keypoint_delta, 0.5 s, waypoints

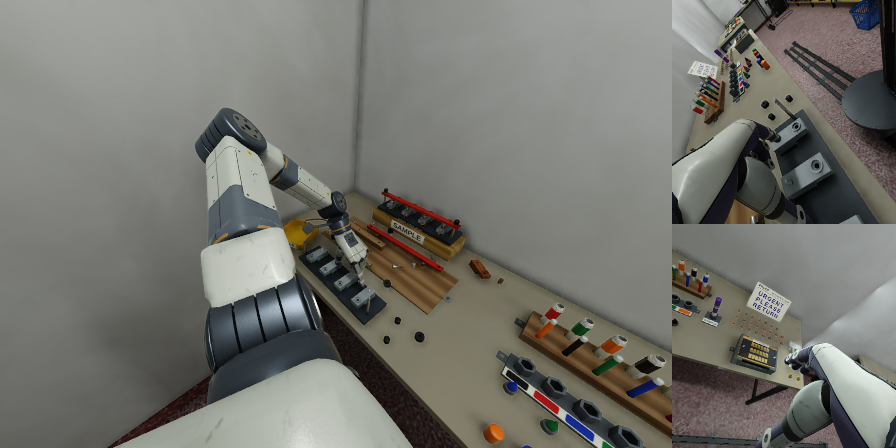R 463 177 -430, 0 100 0, 92 0 40, 96, tips 15 -12 123, 21 106 124, 4 106 125, -13 107 122, -28 104 102. L 43 544 484, 0 100 0, -64 0 77, 71, tips 15 11 123, 15 -105 124, 6 -43 76, -10 -41 66, -22 -40 59. Base. Head 67 36. Camera 610, 0 59 81, 100 0 0

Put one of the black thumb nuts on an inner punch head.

R500500500 L514486500514500482484501519t500484501i499518501m500500498r500500500l501500500 B500500500 E496500
